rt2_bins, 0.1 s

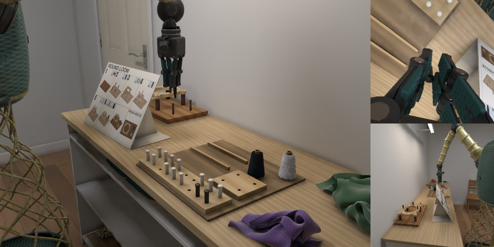R 541 -481 271, -1 0 -100, -36 93 0, 13. Base. Camera -96 -1460 521, 55 77 -33, 81 -58 -1

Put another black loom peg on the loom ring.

0 140 143 126 128 128 135 239 128 128 128
